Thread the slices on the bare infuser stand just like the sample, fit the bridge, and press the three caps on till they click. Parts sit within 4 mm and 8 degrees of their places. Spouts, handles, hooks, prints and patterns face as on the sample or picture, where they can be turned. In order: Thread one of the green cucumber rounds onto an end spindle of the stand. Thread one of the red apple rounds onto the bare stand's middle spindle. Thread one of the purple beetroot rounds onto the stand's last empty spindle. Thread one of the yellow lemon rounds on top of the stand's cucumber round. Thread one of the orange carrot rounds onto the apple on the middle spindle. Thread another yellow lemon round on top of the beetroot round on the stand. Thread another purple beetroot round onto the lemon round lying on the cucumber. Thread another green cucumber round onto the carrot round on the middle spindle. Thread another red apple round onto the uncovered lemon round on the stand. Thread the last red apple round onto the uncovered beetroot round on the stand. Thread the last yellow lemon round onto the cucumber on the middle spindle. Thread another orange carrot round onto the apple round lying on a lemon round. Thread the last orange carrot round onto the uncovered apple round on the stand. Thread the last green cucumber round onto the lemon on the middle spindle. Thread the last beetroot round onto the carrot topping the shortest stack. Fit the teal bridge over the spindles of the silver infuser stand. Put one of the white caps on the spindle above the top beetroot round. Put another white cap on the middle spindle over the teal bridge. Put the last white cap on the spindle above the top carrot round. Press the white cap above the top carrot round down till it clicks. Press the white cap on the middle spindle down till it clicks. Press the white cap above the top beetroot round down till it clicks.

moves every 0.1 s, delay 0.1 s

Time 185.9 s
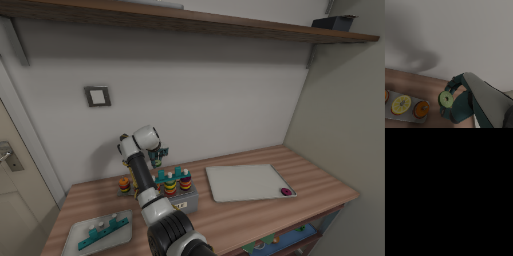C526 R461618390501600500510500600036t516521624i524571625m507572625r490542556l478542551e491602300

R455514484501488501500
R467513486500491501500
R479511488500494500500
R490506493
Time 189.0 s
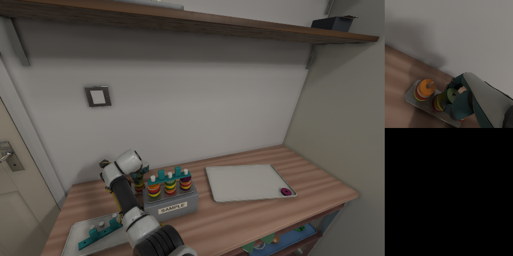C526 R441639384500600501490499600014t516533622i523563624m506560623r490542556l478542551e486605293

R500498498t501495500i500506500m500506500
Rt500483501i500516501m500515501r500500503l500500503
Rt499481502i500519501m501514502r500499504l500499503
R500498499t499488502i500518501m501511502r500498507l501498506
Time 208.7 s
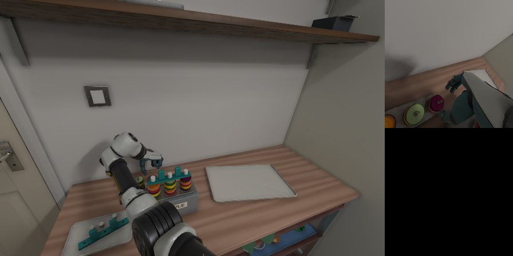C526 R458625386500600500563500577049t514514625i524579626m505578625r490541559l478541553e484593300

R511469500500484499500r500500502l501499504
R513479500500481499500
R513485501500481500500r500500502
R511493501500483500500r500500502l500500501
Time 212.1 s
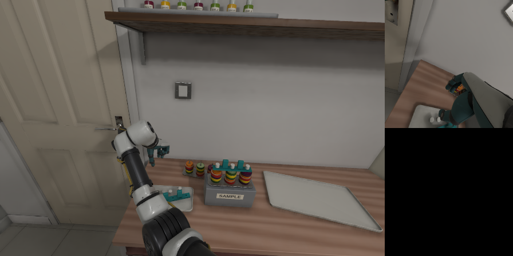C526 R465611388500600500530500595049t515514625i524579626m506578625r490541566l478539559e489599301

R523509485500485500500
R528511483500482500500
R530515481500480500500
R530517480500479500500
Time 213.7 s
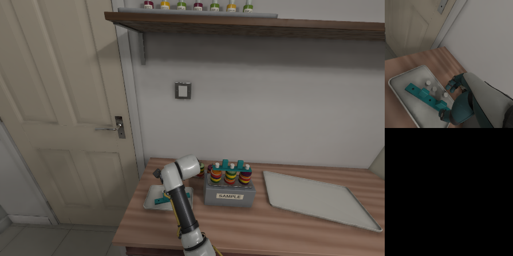C526 R489635373500600500472500596049t515514625i524579626m506578625r490541566l478539559e519631288

R502503498t500506500i500494500m500494500
R505508497500501500500t500502500i500499500m500499500
R505515497t500508499i500496499m500496499r500500499l500500499
R503517498500501500500t500505500i500494500m500495500r500499500l501500500
R501517499i500495500m500495500
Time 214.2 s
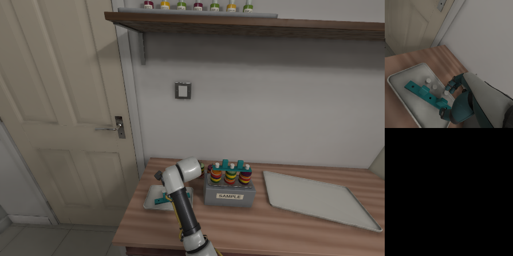C526 R491638373500600500472500596043t515517625i524576626m506576625r490541566l478539559e521632286

R500514498t500503500i500496500m500496500r500500501
R500508498t500504500i500496500m500496500
Rt500504499m500498499
Rt500511498i499494499m500495499r500500498l500501498
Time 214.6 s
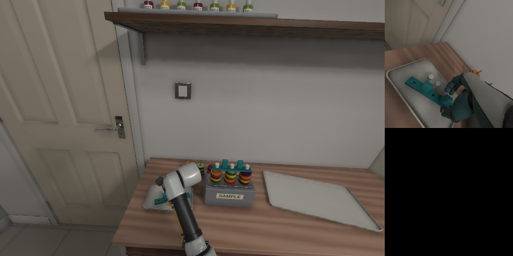C526 R491645372500600500473500596031t515524624i524570625m506570625r490540566l479539559e523633284

Rt500503500i500498500m500499500r501500500l500501500
Rt500508499i500496499m500496500r500500498l500500499
Rt500500501i501497500m500497501r500500501l500500501
Rt500502501i500496501
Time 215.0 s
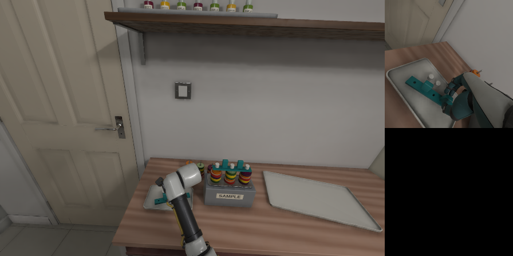C526 R491645372500600500473500596021t515530624i523565625m506567625r490540565l479539559e523634284

Rt500501501i500497501m500496501l500500501
Rt500503500i500496500m500495500
Rt500505500i500493500m500495500
Ri500494500m500495500
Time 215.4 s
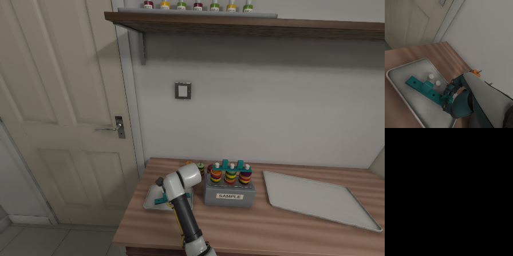C526 R491645372500600500473500596013t515533624i524561626m506561625r490540566l479539559e523634284

Rt500502500i500498500m500495500
R499499499i500498499m500499500
Rt500510497i499493498m500497498r500500499l500500499
Rt501517494i498490497m499494496r500500497l500500497
Rt502522492i497488496m499491496l501500497
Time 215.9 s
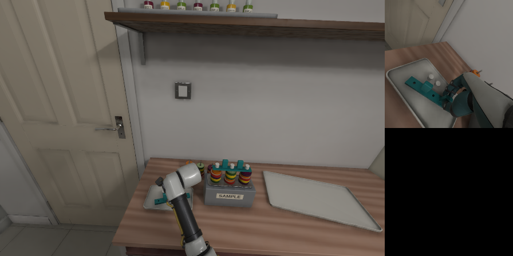C526 R491645372500600500473500596008t515534625i524557626m506558626r490540566l479539559e523633284

Rr500500497
R500494499m500492496r500500497l501501498
R500487499l501501498
R501476502500501500500i498488495r500500497l500500498
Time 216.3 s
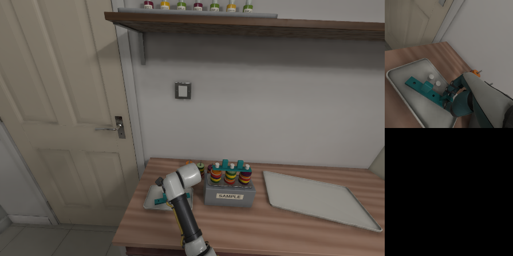C526 R491645372500600500473500596006t515535624i523557626m506557625r490540562l479539556e523633284

R501465506500502500500r500500497l500500498
R505463518500505500500
R510470533500509500500t503521492i498489496r500501497l500501498
R517479545500511500500
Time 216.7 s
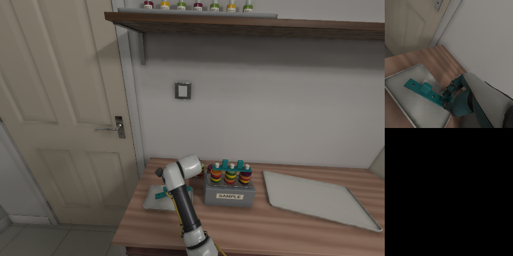C526 R491636374500600500474500597006t515535624i524556626m506557625r490540559l479540554e521629290

R522484550501511500500
R526482548501512500500r500501499l500501499
R530477544501513500500
R533473538501514500500
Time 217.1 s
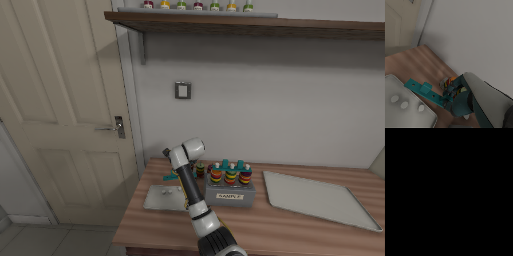C526 R500628393500600500490500599006t515536624i524556626m506557625r490541557l478541552e524619304

R537472535501516500500r499501499
R538475530501516500500
R538479526501514500500
R532487518500511500500
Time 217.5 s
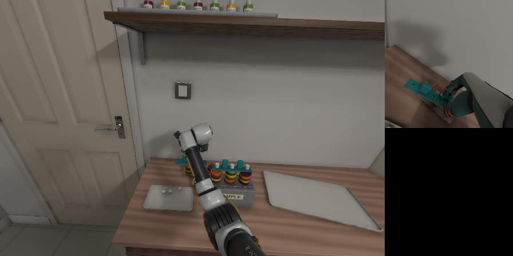C526 R513619408500600500510500600006t515536624i524556626m506557625r490542556l478542551e527608314

R524494511500508499500
R515498505
R507499501501502499500
hold
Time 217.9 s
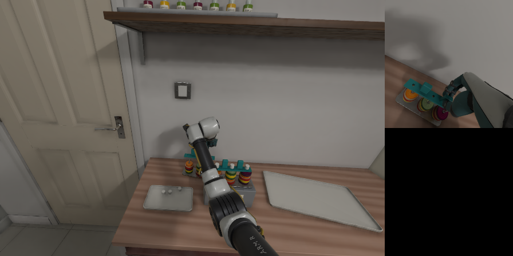C526 R523616413500600499521500598006t515536624i524556626m506557625r490542556l478542551e530603318

hold
hold
R502503495502501502500
R505508491503503504500
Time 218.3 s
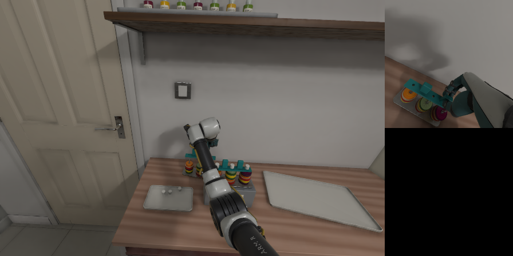C526 R524616413500600500522500598006t515536624i524556626m506557625r490542556l478542551e531603318

R505511491503504504500
R503509495502503503500
R500507498501501502500
R500505499
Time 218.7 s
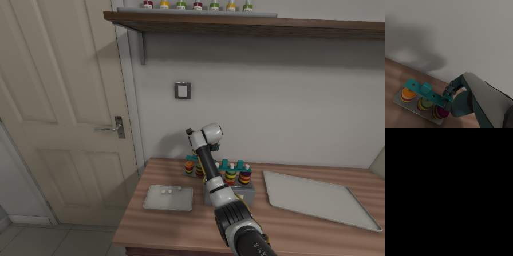C526 R525620412496600504526497597006t515536624i524556626m506557625r490542556l478542551e534608315

R499503499
R500502499t504521492i497488495r500501500
R500502498
R500502498
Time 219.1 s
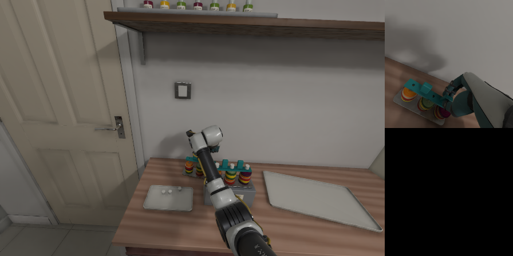C526 R525623412495600504526498597006t515536624i524556626m506557625r490543556l478542551e535609314

hold
hold
hold
R499504499
R499509499
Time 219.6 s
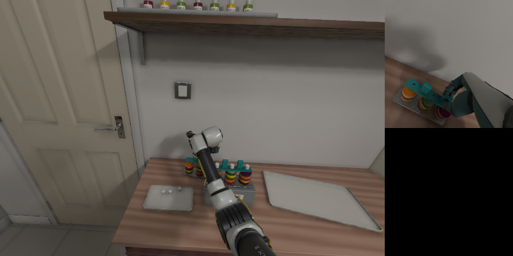C526 R525624412495600504526498597006t515536624i524556626m506557625r490543556l478542551e535610314

R500511498
R500508498
hold
hold
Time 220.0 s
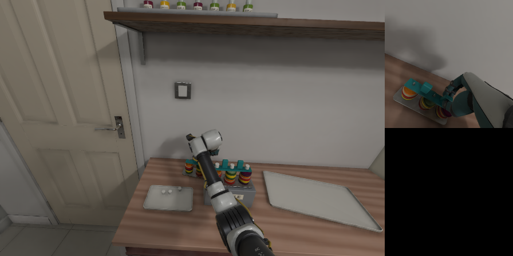C526 R525628412495600504526498597006t515536624i524556626m506557625r490543556l478542551e536611313

R499499499498500497500t503516495i498491497m499494498
R499497500496500495500t501505498i499497499m500498499
Rt500499500i500501500m500501500
R499496499498500498500t500497500i500503500m500503500
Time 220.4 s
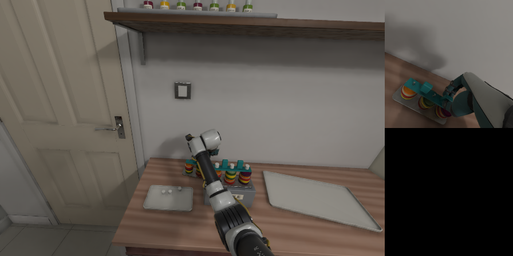C526 R525628412498600502526499597007t515535624i524557626m506558625r490543556l478542551e534610314

R499490498t500496500i500505500m500505500
R499481498t500491500i500512500m500510500r500498503l500499501
R498468497t500494500i500508499m500507500r500497504l501497503
R494460494500502500500m500504500r500498507l501498505
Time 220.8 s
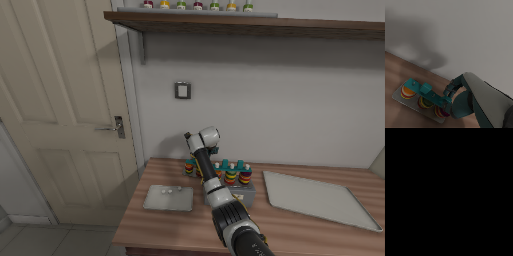C526 R525625412500600500526500597018t515530625i524562626m506563625r490543557l478542552e532608315

R480465485500505500500l500499503
R464479474500509500500r500500504l500500502
R454497467500512500500i500499500l500500502
R452507466500513499500r500500502
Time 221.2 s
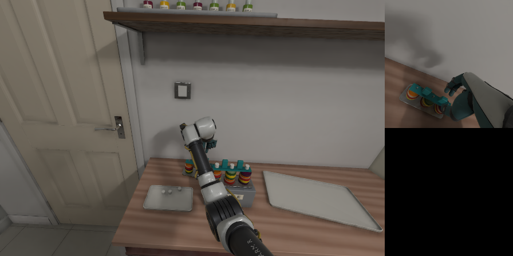C526 R520614408500600500530500596026t515526624i524567625m506567625r490540563l478539556e526605316

R453516466500513499500r500500502
R454519467500512500500l501500502
R455523468500512500500
R456525469500512500500
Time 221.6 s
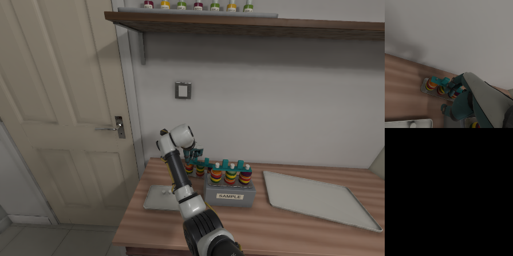C526 R501619395500600501547499588025t515526624i524566625m506567625r490540566l478539558e511611307

R458528470499511500500l500500501
R460532471499511500500
R468534477500509500500
R475536482500507500500
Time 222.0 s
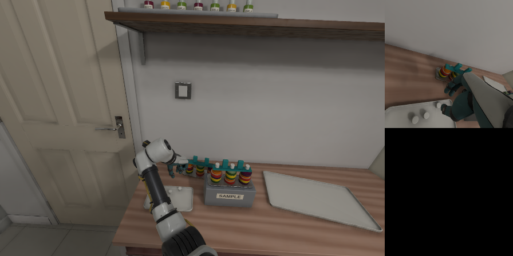C526 R487628385500600500558500581025t515526624i524566625m506567625r490540566l479539559e499614297

R486530489
R493522494
R499510498
hold
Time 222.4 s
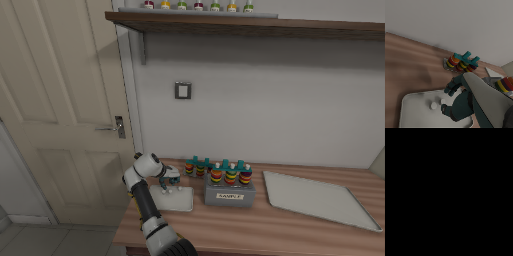C526 R478641379500600500565500576025t515526624i524566625m506567625r490540566l479539560e496617291

hold
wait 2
R503505498
R505511497
R505517497
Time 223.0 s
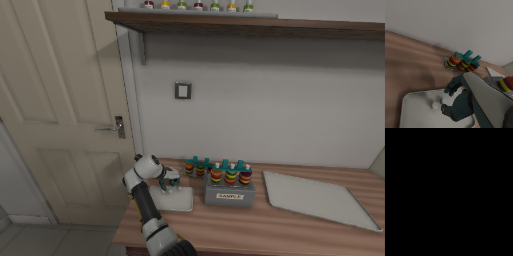C526 R478643379500600500564500576025t515526624i524566625m506567625r490540566l479539560e497617291

R502516498
R500511499
hold
hold
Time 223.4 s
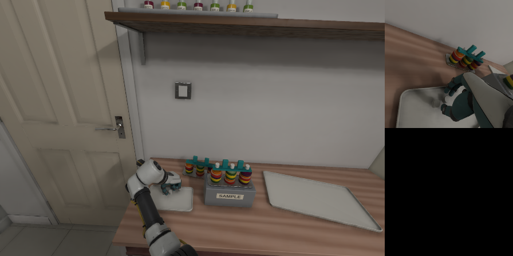C526 R480650379500600500564500576025t515526624i524566625m506567625r490540566l479539560e498619289

hold
Rt500506500i500496500m500495500
hold
Ri500496500m500495500
Rt500505500i500496500m500495500
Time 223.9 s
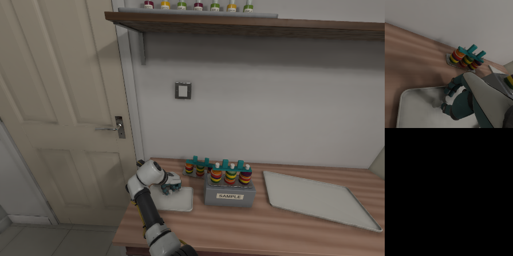C526 R480650379500600500564500576018t515530625i524564625m506564625r490540566l479539560e498620289

Rt500505500i500496500m500495500
Rt500500499i500496500m500499500
Rt500499499i500496500m500501499
Ri500496500
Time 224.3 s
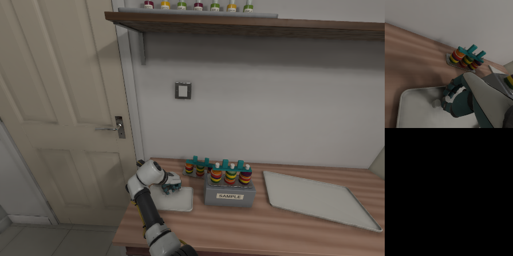C526 R480650379500600500564500576012t515533625i524559625m506561626r490540566l479539560e498620289

Ri500495500
Ri500495500
Ri499499500
Rt501506499i499499499m500498500r500500499l500500499
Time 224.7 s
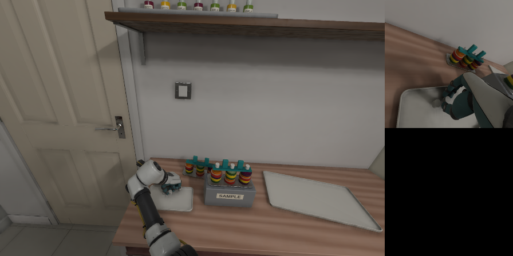C526 R480650379500600500564500576012t515531624i524555626m506562625r490540566l479539560e498619289

R500494498t500505499i499499499r500500497l501500497
R500486498
R501474499m500498499r500500497
R503462501m500497499r500501498l500501498
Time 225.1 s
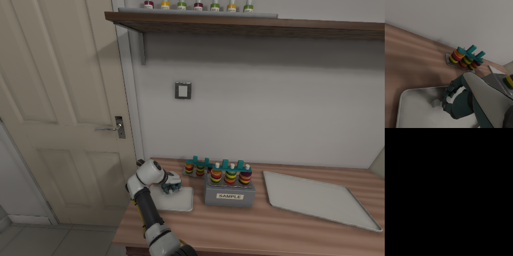C526 R480649379500600500564500576010t515533624i523554625m506561625r490540564l479539557e498619289

R510455505t500504499i500498499r500501498
R521452512r500501498l500501498
R532456518500499500500t500505499r500501497l500501498
R540462522500498500500m500497499
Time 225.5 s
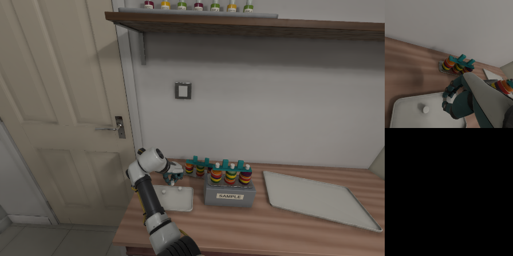C526 R482636380500600500564500576009t515533624i524554625m507561625r490541562l479540555e498616294

R545470525500497500500r500501498l500500498
R547476526t500505499i499498500m499496499l500500499
R548480527500498499500m499496498r500501499
R549483528501498499500t500506499m499495498
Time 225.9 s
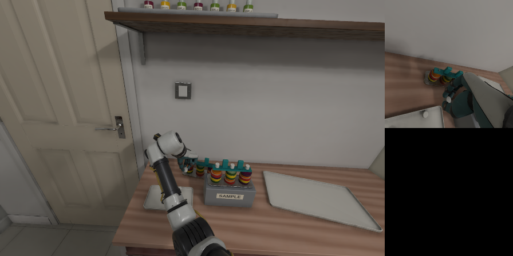C526 R499622390500600500562500578009t515534624i524554625m507561625r490542559l478541553e508612305

R550485528501497500500i500497499m500495498r500500499l500500499
R551489528t500507498
R548493527500498500500
R544499524500498500500t500508498m500495498r499500499
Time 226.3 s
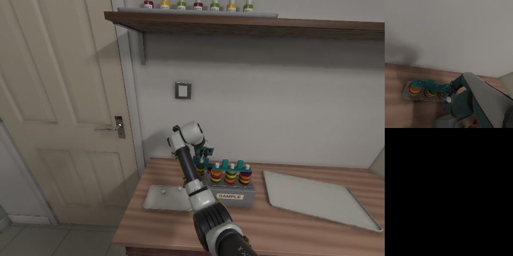C526 R518617401500600500560500580008t515534624i524552625m506561625r490542558l478541552e521607313

R533505518m500494498l501501499
R521510511501499500500t500508498r500501499
R509509505r500501499l500501499
R503505500
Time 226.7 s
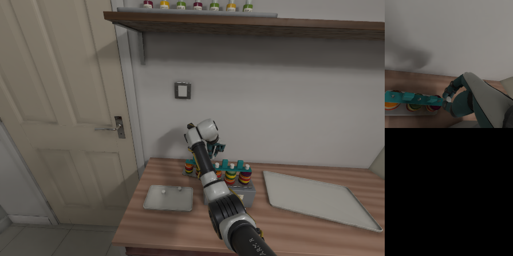C526 R532619409500600500558501581007t515534624i524552625m506561625r490542557l478542551e530604317

hold
R500498498
hold
R500500499
R499507499
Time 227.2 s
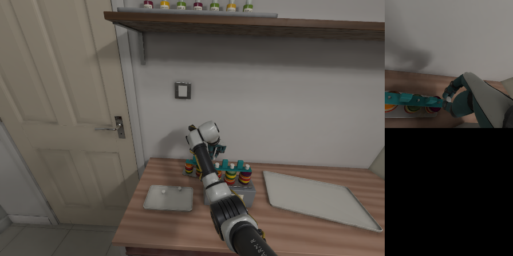C526 R533620410500600500558500582007t515534624i524552625m506561625r490543556l478542551e531605317

R498515500
R498516500
R499512500
R500507498
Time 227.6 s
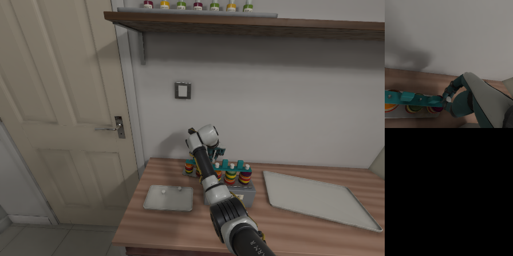C526 R532625410500600500558500582007t515534624i524552625m506561625r490543556l478542551e531606316

R500504498
R500502498i499499500m500493497
R501503499
R501504499
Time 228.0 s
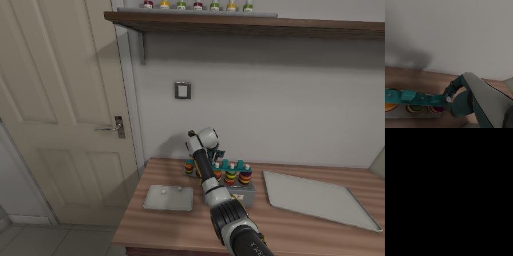C526 R532628410500600500558500582007t515534624i524552625m506561625r490543556l478542551e531607315

R501504499
R500503499
R500504498
hold
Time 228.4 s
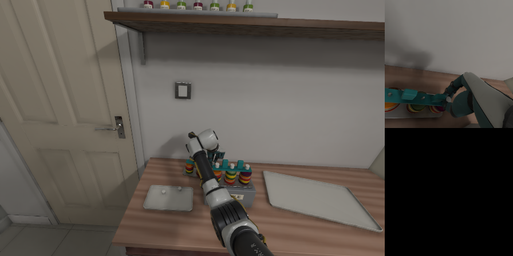C526 R533630411500600500558500582007t516534624i523553625m507560625r490543556l478542551e532608315

hold
hold
R500499498t499504499i500499500m500497499
R500497498t500501500i500501500m500500501
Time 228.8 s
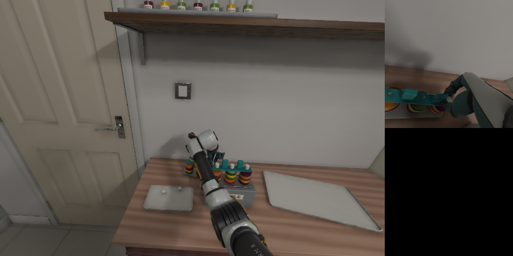C526 R533631411500600500558500582007t516534624i523552625m507560625r490543556l478542551e532608315

Rt500498500i500502500m500502500
R500497499t500496500i500504500m500504500
R500491498t500492499i501511499m500508499r500499502l500499501
R500482498t499492500i501515500m500508500r500500504l501498505
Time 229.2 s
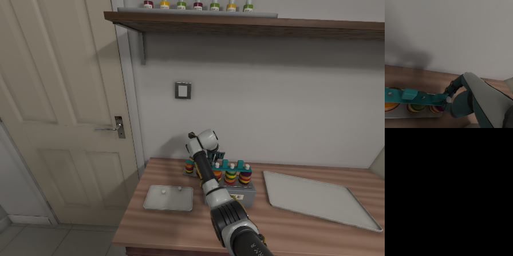C526 R533630410500600500558500582010t516533625i523554625m507562625r490543556l478542551e532608315

R499467498t499496500i500511500m500502500r500499504l500499503
R496458497i500505500l501499506
R483458490500497500500t500501500r500497504l501499504
R467468482500494500500i500499500r500498504
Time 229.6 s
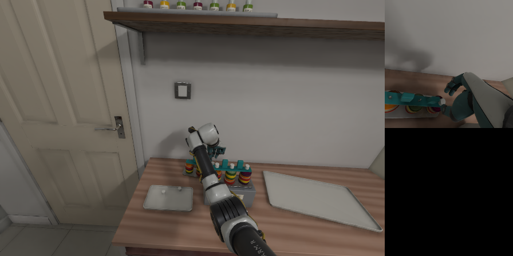C526 R532623410500600500558500582028t515525624i524568625m507568625r490542560l478540554e531605317

R454485475500492500500r500499504l500499502
R449498472500492500500r500500502
R447509470500492500500r500500502l500500501
R448513471500491500500
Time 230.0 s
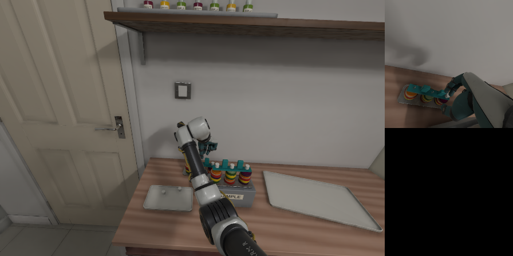C526 R520613404500600501552500586026t515526624i524567625m507567625r490540565l478539559e522607314

R449516471500491500500
R449518471499492500500
R450520472500492500500
R450523473500492500500
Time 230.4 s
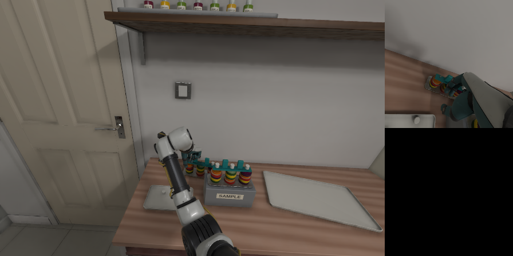C526 R498620392500600500541500591025t515526624i524567625m507567625r490540566l478539559e510613305

R452527474500492500500
R455529475500493500500
R462533479500494500500
R471534483500495500500
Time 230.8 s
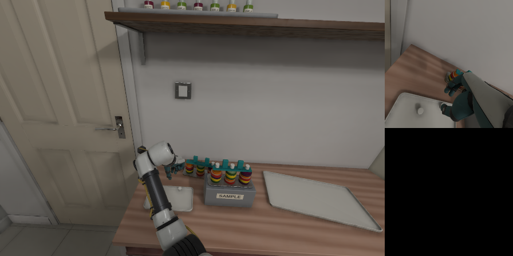C526 R480630382500600500531500595025t515526624i524567625m507567625r490540566l478539559e500618293

R483529490
R491522494
R497510498
hold
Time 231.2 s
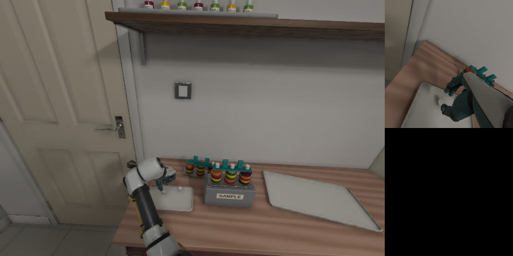C526 R472642378500600500527500596025t515526624i524567625m507567625r490540566l478539559e497621286

hold
hold
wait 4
R500504499
R501511499
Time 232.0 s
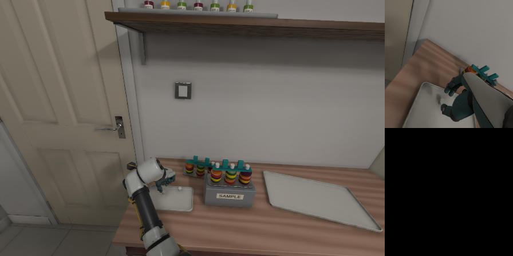C526 R472643378500600500527500596025t515526624i524567625m507567625r490540566l478539559e497621286

R501517498
R500516498
R499511498
hold
